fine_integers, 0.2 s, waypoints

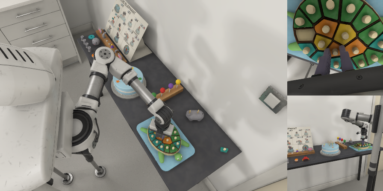R 581 81 836, 0 -1 -100, 86 -50 1, 20. Base. Camera 424 -318 1828, 9 56 -83, 99 -16 0
58064,8099,83575,27151,15591,-29,1956,0,0,0

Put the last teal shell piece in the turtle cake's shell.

58160,8081,84677,27157,15584,-11,1956,-4,6,-1
